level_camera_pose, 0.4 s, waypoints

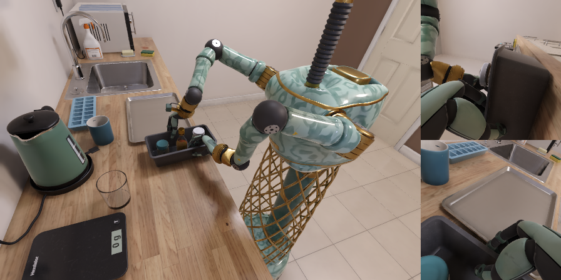R -127 507 635, -21 90 -37, -42 26 87, 14, tips 13 25 105, 18 51 106, 4 52 106. L -36 508 554, -74 65 19, 28 55 -79, 10, tips 13 -26 105, 18 -50 106, 4 -50 106. Camera 563, 3 64 77, 100 -5 0
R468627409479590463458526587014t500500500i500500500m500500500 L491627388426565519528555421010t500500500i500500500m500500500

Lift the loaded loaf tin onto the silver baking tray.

R468627409479590463458526587000t499508500i500491500m500491500 L491627388427565519528555421000t500493499i500507499m500504499
